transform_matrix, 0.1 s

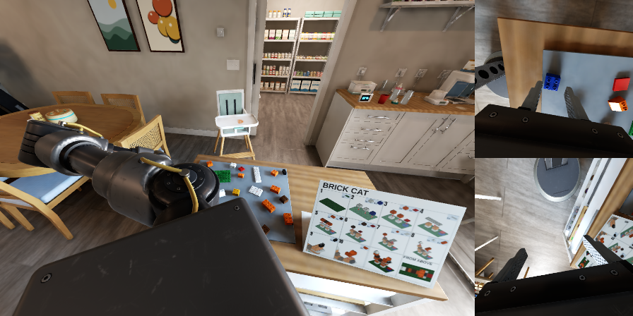R 364 -130 369, 0 0 -100, 0 100 0, 110. L 3 536 59, 0 1 -100, 65 76 1, 44. Base. Head 67 39. Camera 83 79 690, 30 72 -63, 92 -39 0
right matrix: -1.000 0.000 0.000 0.364 0.000 1.000 0.000 -0.130 0.000 0.000 -1.000 0.369; gripper: 0.110
left matrix: -0.764 0.645 0.001 0.003 0.645 0.764 0.007 0.536 0.004 0.006 -1.000 0.059; gripper: 0.044
base: 0.000 0.000 0.000
head: 1.171 0.679

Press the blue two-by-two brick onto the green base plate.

right matrix: -1.000 0.000 0.000 0.364 0.000 1.000 0.000 -0.129 0.000 0.000 -1.000 0.369
left matrix: -0.758 0.652 -0.002 0.000 0.652 0.758 0.000 0.532 0.001 -0.001 -1.000 0.056
